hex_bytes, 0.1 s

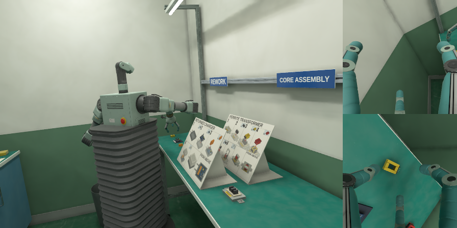R -25 440 1945, 9 88 46, 87 -30 40, 83, tips 0 -50 147, 43 25 147, -43 25 147. L -363 249 2009, 78 7 62, 62 5 -79, 142, tips 0 82 147, 71 -41 147, -71 -41 147. Base. Camera 520, -1 16 99, 100 9 0

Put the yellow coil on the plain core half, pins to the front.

8008008008008008009138008008007E57EF80081B7EF801800800800800800800000800800800800800800800800800800800800
